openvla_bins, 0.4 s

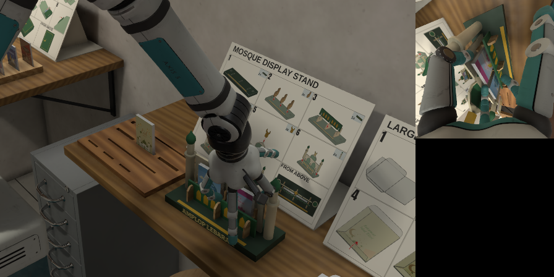R 65 108 1115, 14 58 80, -89 -28 35, 75, tips 0 -46 147, 106 -34 135, 26 35 147, -28 38 147, -106 -34 135. Base. Camera 811, 4 -84 -54

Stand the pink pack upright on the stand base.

126 125 128 129 125 133 121 128 128 128 129 127 126 128 128 128 128 127 128 127 128 127 128 128 128
